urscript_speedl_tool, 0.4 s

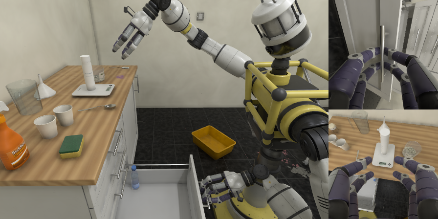R -244 227 1098, -67 74 -11, -18 -1 98, 73, tips 30 -49 235, 29 50 235, -29 48 235, -29 -48 235. L 236 969 739, -88 47 -1, -47 -88 -1, 0, tips 30 6 232, 29 -12 237, -29 -9 235, -29 9 233. Camera 1188, 0 48 87, 100 0 0

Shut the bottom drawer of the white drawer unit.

speedl(in_tool([0.000, -0.001, 0.000, 0.00, 0.00, 0.00]), a=5) # right
rq_move(163) # right
set_thumb([0.000, 0.000, 0.000]) # right
set_index([0.000, 0.000, 0.000]) # right
set_middle([0.000, 0.000, 0.000]) # right
set_ring([0.000, 0.000, 0.000]) # right
speedl(in_tool([0.000, 0.035, 0.069, -0.02, 0.00, 0.01]), a=5) # left
rq_move(255) # left
set_thumb([0.000, 0.000, 0.000]) # left
set_index([0.000, -0.004, 0.002]) # left
set_middle([0.000, -0.004, 0.001]) # left
set_ring([0.000, 0.000, 0.000]) # left
